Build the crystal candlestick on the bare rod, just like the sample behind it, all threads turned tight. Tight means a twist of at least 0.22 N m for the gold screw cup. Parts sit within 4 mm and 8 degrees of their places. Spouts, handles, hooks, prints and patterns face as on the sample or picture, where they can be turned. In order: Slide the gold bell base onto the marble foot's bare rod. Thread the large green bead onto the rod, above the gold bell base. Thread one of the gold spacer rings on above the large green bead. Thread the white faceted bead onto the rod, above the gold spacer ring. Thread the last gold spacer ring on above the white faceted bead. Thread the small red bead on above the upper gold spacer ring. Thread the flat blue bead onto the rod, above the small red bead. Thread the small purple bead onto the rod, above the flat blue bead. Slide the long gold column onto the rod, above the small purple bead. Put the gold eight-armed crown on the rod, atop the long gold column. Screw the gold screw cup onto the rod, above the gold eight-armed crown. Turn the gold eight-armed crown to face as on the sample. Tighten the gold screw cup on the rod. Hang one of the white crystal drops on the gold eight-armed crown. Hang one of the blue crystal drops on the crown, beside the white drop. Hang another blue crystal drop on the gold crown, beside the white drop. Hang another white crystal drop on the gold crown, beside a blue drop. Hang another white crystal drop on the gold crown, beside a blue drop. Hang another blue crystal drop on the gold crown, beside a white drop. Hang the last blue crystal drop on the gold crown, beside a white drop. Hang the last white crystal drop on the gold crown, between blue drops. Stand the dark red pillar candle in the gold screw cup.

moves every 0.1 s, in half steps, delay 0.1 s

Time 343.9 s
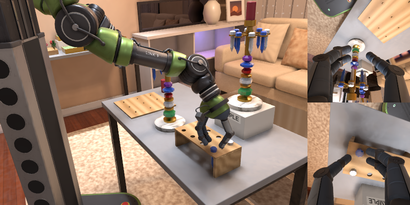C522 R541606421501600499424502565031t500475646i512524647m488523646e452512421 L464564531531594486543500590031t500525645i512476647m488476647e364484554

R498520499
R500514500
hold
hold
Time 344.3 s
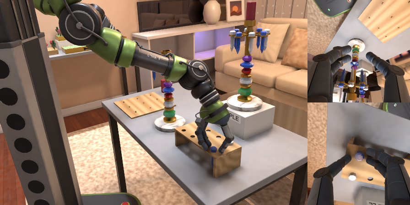C522 R541609421501600499424502565031t500475646i512524647m488523646e454511421 L464564531531594486543500590031t500525645i512476647m488476647e364484554

Rt500505500i500495500m500496500
Rt500506500m500495500
Rt500506500i500495500
Rt500506500i500494500m500495500
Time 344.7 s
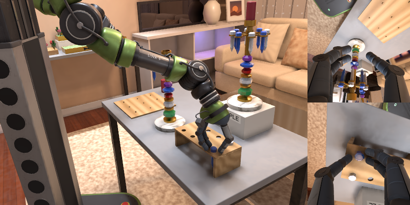C522 R541610421501600499424502565025t500479646i512521647m488521646e454511421 L464564532531594486543500590031t500525645i512476647m488476647e364484554

Rt500506500i500494500m500495500
Rt500506500m500495500
Rt500501500i500497500m500495500
Rt500504498i500497499m500498499
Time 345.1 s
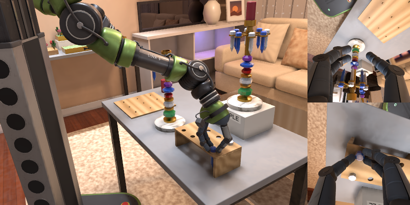C522 R541610421501600499424502565015t500484646i512517647m488516647e454511421 L464564532531594486543500590031t500525645i512476647m488476647e364484554

Rt500508497i500494498m500496498
Rt500512495i500491497m500493497
Rt500512495i500491497m500492497
Ri500490496m500491497
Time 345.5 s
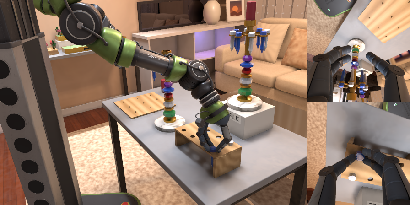C522 R541610421501600499424502565013t500485646i512516647m488516646e454511421 L464564532531594486543500590031t500525645i512476647m488476647e364484554

hold
hold
R500480500
R498454499
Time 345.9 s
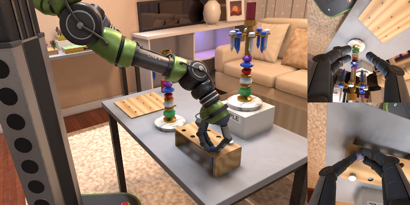C522 R541610421501600499424502565012t500486645i512516647m488516646e454511421 L464564531531594486543500590031t500525645i512476647m488476647e364484554

R500418500
R499390502
R497372505500498500500
R492366514500494500500
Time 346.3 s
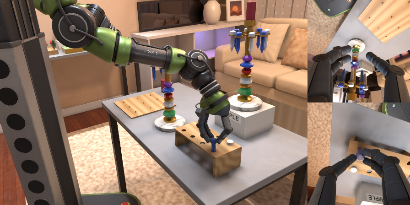C522 R542599421501600499424502565012t500486645i512516647m488516646e448513420 L464564531531594486543500590031t500525645i512476647m488476647e364484554

R486374540502490501500
R476388569502488501500
R470402593500484500500
R464414606500482500500
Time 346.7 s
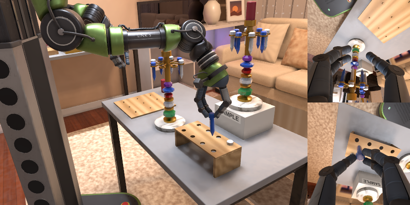C522 R540579426502600499421502562012t500486645i512516647m488515646e441514420 L464564531531594486543500590031t500525645i512476647m488476647e364484554

R463420613500482500500
R461422616502482501500
R461422616502480501500
R464422615501480503500
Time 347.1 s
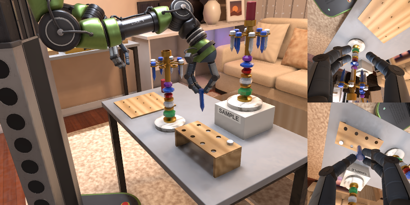C522 R535566443502600499416503554012t500486645i512516647m488515646e439514421 L464564532531594486543500590031t500525645i512476647m488476647e364484554

R467420615501480503500
R469418614501480503500
R474414614502480501500
R479412613502480501500
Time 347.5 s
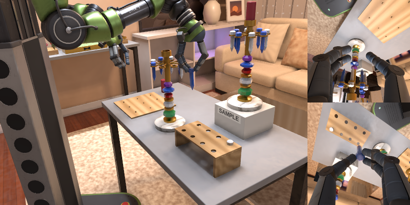C522 R529553461502600499410502544012t500486645i512516647m488515646e441514425 L464564532531594486543500590031t500525645i512476647m488476647e364484554

R478414612500480500500
R470420609500482500500
R456440601500484500500
R444464590502488501500
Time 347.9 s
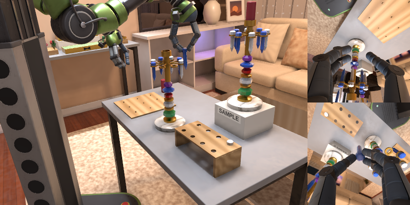C522 R526539479502600499406502535012t500486645i512516647m488515646e446512433 L464564532531594486543500590031t500525645i512476647m488476647e364484554

R448494567502490501500
R461518544
R476522521t500509497
hold
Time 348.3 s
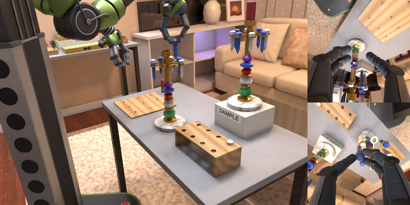C522 R519536492502600499404502529012t500486645i512516647m488515646e446511437 L464564532531594485543500590031t500525645i512476647m488476647e364484554

hold
R498504499
hold
hold
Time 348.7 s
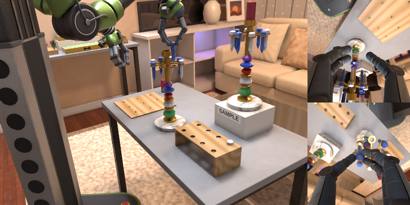C522 R517537493502600500404502528012t500486645i512515647m488515646e445511437 L464564532531594486543500590031t500525645i512476647m488476647e364484554

R499508497
R499516497502500501500
R499532497
R501546498
R499564497
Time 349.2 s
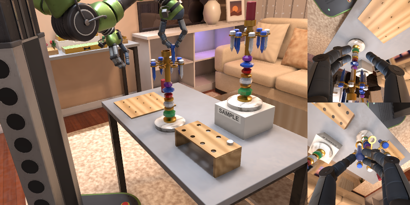C522 R517540493501600500404501528012t500486645i512515647m488515646e445511436 L464564532531594486543500590031t500525645i512476647m488476647e364484554

R499574497
R498572499
R498562499
R498548499
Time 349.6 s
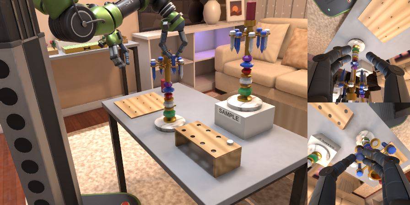C522 R517551493501600500404501528012t500486645i512515647m488515646e444512435 L464564532531594486543500590031t500525645i512476647m488476647e364484554

R499536497t500508497i500493497m500493497
R499522497t500503499i500498499m500498499
Rt500499500i500501500m500501500
Rt500498500i500502500m500502500
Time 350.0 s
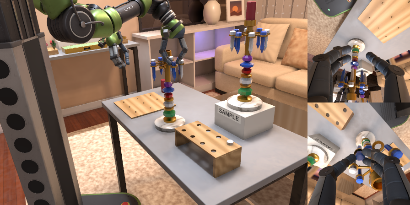C522 R517556493501600500404501528014t500485646i512516647m488516646e443512434 L464564532531594486543500590031t500525645i512476647m488476647e364484554

Rt500497500i500503500m500503500
Rt500496500i500504500m500504500
Rt500494500i500505500m500505500
Ri500503500m500503500
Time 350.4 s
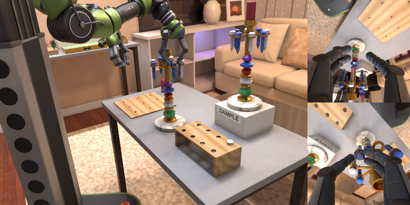C522 R517556493501600500404501528021t500481646i512519647m488519646e443512434 L464564532531594486543500590031t500525645i512476647m488476647e364484554

hold
hold
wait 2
R499472497
R501448491t500498500i500502500m500502500
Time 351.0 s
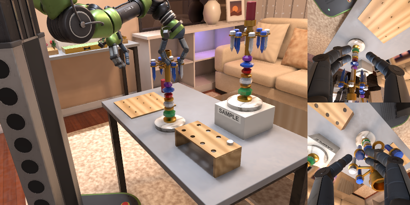C522 R517556493501600500404501528027t500477646i512522647m488521647e443512434 L464564532531594486543500590031t500525645i512476647m488476647e364484554

R505450459500498500500
R508478422
R512514387500496500500
R515540370500494500500
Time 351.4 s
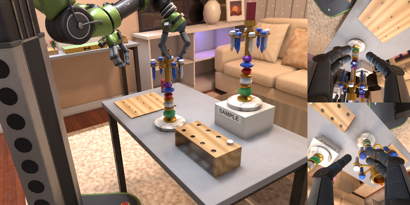C522 R518550486501600500404501528031t500475646i512523647m488523647e442513432 L464564532531594485543500590031t500525645i512476647m488476647e364484554

R521558367500492500500
R531570370498492499500
R545576378498492499500
R556582387499492497500
